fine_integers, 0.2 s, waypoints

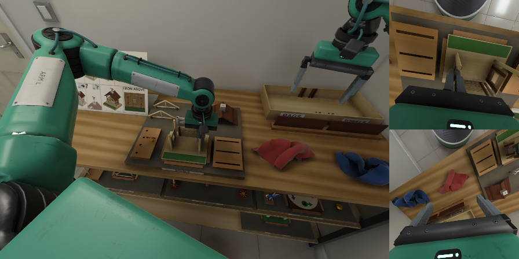R 624 -99 314, 1 0 -100, 0 100 0, 110. L 516 199 83, -1 0 -100, -30 95 0, 4. Camera 128 36 574, 62 30 -72, 44 -90 0
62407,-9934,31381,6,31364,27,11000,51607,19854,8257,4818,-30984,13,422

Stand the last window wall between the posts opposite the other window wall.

62401,-9949,31383,8,31365,23,11000,51616,19852,7824,4825,-30985,25,22
